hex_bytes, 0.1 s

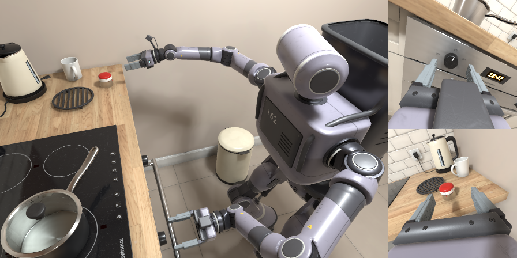R -317 587 1171, -97 21 -11, -10 6 99, 87. L -62 785 410, -96 1 -28, -27 -25 93, 74. Camera 1593, 0 65 76, 100 0 0

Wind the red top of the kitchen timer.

8547D18128118167D2131800800800800800800367
